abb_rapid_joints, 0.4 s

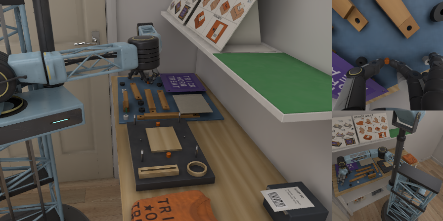R joints -76 87 87 76 -90 84 -48, -251 780 33, -3 10 -99, -94 -33 -1, 11, tips 0 -20 176, 30 112 167, 0 14 178, -30 112 167. Torso joints 475. Base. Camera 1039 -95 621, -70 55 -45, 60 80 4
MoveAbsJ [-75.9,86.5,86.9,75.6,-90.1,83.8,-47.9], vmax, fine, tool0;
g_MoveTo 11.2;
Set_thumb [0.0,-20.5,175.6];
Set_index [30.3,111.8,167.1];
Set_middle [0.0,14.0,177.9];
Set_ring [-30.3,111.7,167.2];
Set_torso [474.9];
Set_base [0.0,0.0,0.0];

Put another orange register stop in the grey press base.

MoveAbsJ [-75.9,85.7,87.2,75.5,-89.1,84.1,-48.1], vmax, fine, tool0;
g_MoveTo 0.0;
Set_thumb [0.0,-16.2,174.2];
Set_index [30.3,102.8,172.4];
Set_middle [0.0,8.1,175.5];
Set_ring [-30.3,102.8,172.4];
Set_base [-0.1,0.0,0.0];
